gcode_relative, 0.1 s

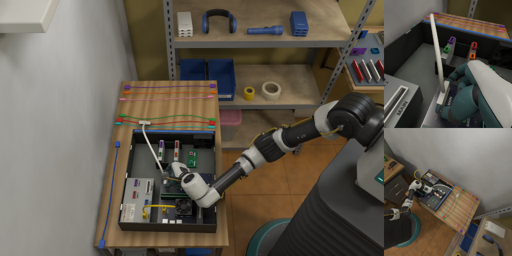R 332 -610 44, 33 -38 -86, -73 -68 2, 29, tips 16 16 124, 17 77 125, 6 45 62, -10 43 56, -22 42 51. Base. Camera 696 -112 1215, -42 -42 -81, -70 72 0

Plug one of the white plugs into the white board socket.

G91 G1 X0.3 Y0.1 Z-1.2 A0.0 B0.0 C0.0 S14.2
M100 (thumb) 0.4 2.5 -1.5
M100 (index) 0.5 -2.9 -1.9
